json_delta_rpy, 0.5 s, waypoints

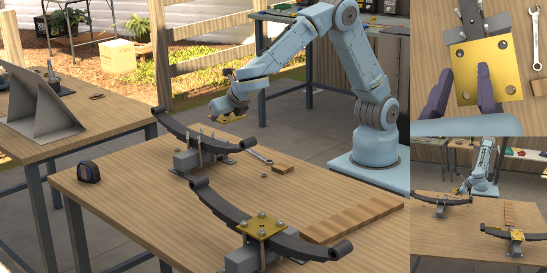R 549 -181 212, -6 -70 -71, -100 8 1, 35. Camera 1645 1115 824, -57 -73 -37, -77 64 -7

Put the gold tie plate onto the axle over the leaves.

{"arm": {"position": {"x": 6.0, "y": -103.3, "z": -15.7}, "rotation": {"roll": -0.5, "pitch": 0.1, "yaw": 3.6}, "grip": 0.00}}
